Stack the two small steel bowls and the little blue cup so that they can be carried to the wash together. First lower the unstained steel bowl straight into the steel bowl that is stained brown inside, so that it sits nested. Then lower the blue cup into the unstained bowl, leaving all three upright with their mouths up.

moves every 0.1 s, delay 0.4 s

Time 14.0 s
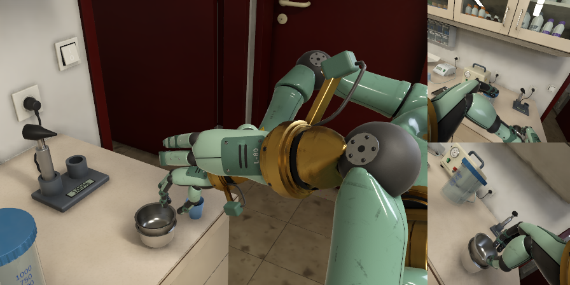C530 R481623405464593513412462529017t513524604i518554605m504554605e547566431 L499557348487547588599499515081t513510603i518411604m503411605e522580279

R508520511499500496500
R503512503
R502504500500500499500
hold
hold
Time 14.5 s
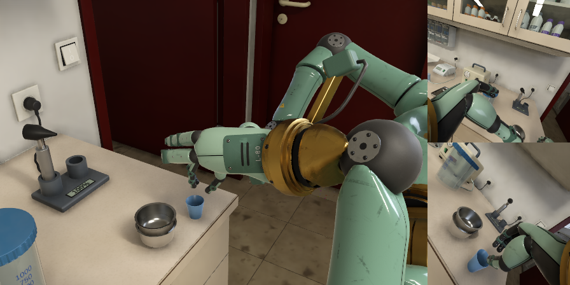C530 R493626422471595509410470530017t513524604i518554605m504554605e559563447 L500557348487547587599499515081t513510603i518411604m503411605e522580278

hold
hold
R501506500
R500512499
R501515500
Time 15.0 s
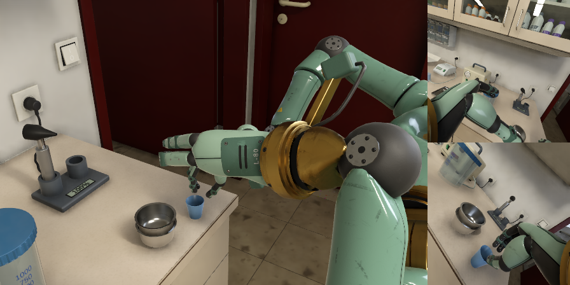C530 R493628422473596509409471530017t513524604i518554605m504554605e559564447 L499557348487547588599499515081t513510603i518411604m503411605e522580278

R501516500
R501514501
R500510501
R500505501
hold
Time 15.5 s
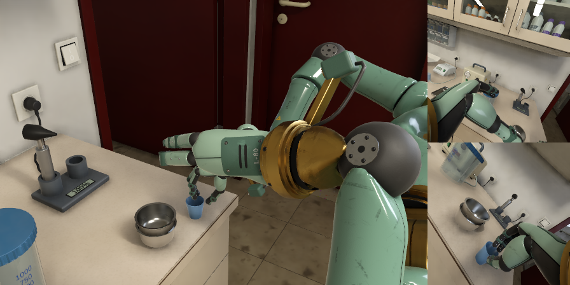C530 R493634422473596509409471530017t513524604i518554605m504554605e557567447 L499557348487547588599499515081t513510603i518411604m503411605e522580278

hold
Rt500504500i500496500m500496500
Rt500505500i500495500m500495500
Rt500505500i500495500m500495500
Rt500505500i500494500m500495500
Rt500505500i500495500m500495500
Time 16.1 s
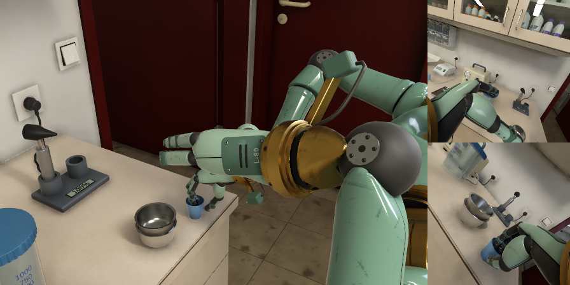C530 R492637422473596509409471530017t513524604i518554605m504554605e556571447 L499557348487547588599499515081t513510603i518411604m503411605e522580278

Rt500505500i500494500m500494500
Rt500501499i500496499m500499499
Rt500506498m500499498
Rt501511496i499495497m500498498
Rt501513495i499495497m500497498
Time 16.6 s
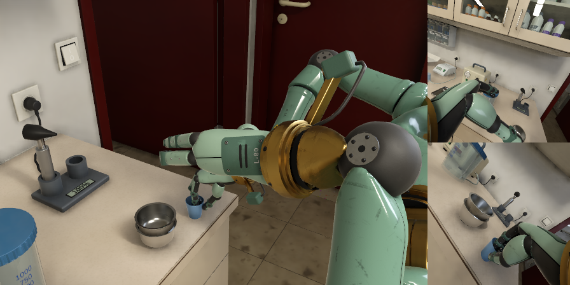C530 R492637422473596509409471530003t513531605i518547606m504547606e556571447 L499557348487547588599499515081t513510603i518411604m503411605e522580278

Rt501511496m500496498
Ri500494498m500495498
Ri500493498
hold
hold
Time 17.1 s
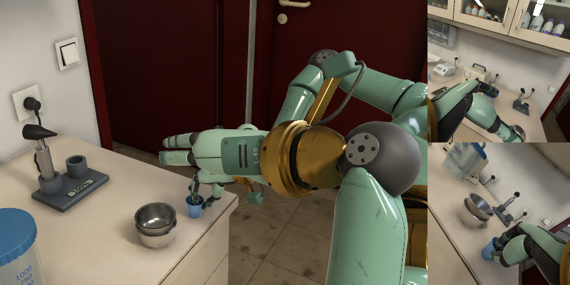C530 R492637422473596509409471530001t513532604i517545605m504547605e556571447 L499557348487547588599499515081t513510603i518411604m503411605e522580278

R502490500
R501478500
R500466499500499500500
R496458495500497499500
R485463485501496499500t500509497i499496498m500496498
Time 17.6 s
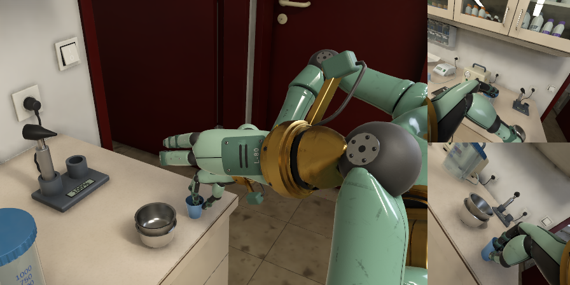C530 R492637422473596509409471530001t513532604i518545605m504546605e556571447 L499557348487547588599499515081t513510603i518411604m503411605e522580278

R473474476501495499500t500507498i499497499m500497499
R467487471501494499500e478502473
R466498470501494500500t500508497i500495498
R474505477501495501500t500509497m500496498
R485508486500496501500t500510497i500494498
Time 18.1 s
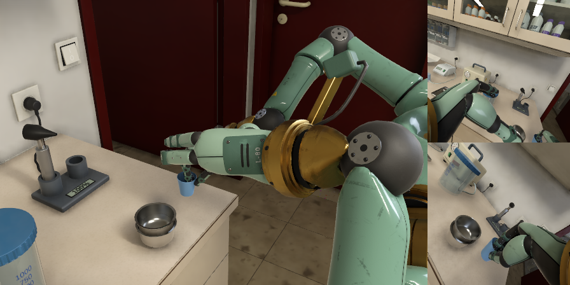C530 R487618418474596509407472526001t513532604i518545605m504546605e558558444 L500557348487547588599499515081t513510603i518411604m503411605e522580278

R495506494
hold
R502500501
hold
R501502500
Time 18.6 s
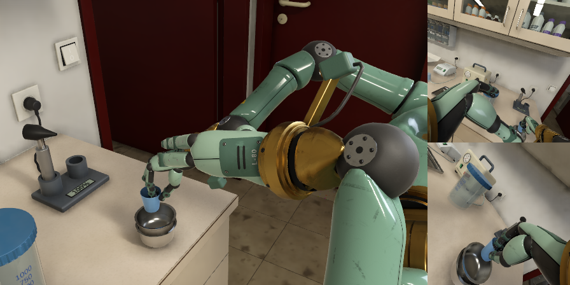C530 R472618405474596508405473517000t513532604i518545605m503546605e548562431 L499557348487547588599499515081t513510603i518411604m503411605e522580278

R501507500499500500500
R501513500498500500500
R502518500
R503521500
R502518500
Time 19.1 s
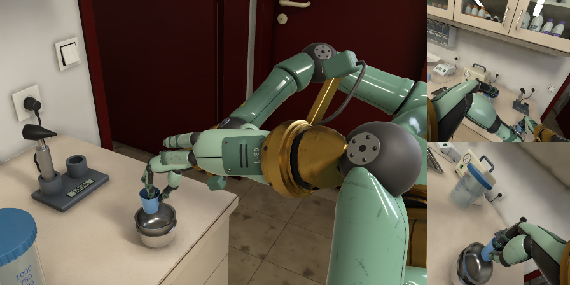C530 R472619405474596507405473517000t513532604i518545605m503546605e548562430 L499557348487547588599499515081t513510603i518411604m503411605e522580278

R502514500
R502510501
R502506501
hold
hold
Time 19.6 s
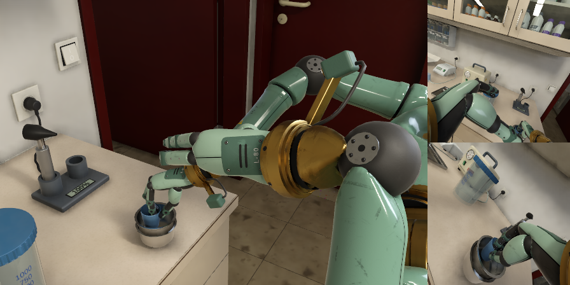C530 R472629405474596506405474517000t513532604i518545605m503546605e546568430 L499557348487547588599499515081t513510603i518411604m503411605e522580278

Rt499507497i500495498
Rt500503499i500498499m500499499
R502501500t500499500i500501500m500501500
Rt500498500i500503500m500502500
Rt500497500i500504500m500503500
